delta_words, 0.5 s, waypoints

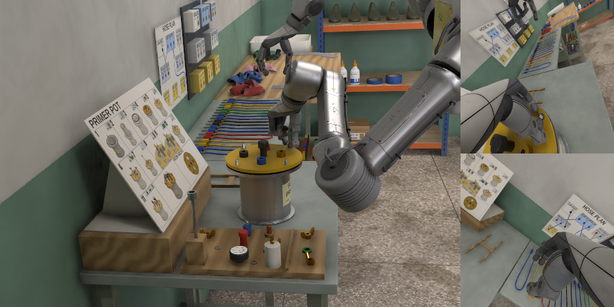R 122 384 1842, 0 100 0, -99 0 16, 44, tips 14 20 134, 26 81 135, 7 81 136, -11 44 71. L 124 514 1484, 0 100 0, 44 0 -90, 7, tips 17 -34 122, 18 -68 124, 7 -46 78, -11 -44 71. Base. Camera 687, -2 34 94, 100 6 0

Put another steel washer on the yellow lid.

R right 0 tipaway 0 open 1t500500500i500500500m500500500r500500500 L left 10 up 35 near 18 close 3t500497499i500502499m500499501r500500501 B500500500
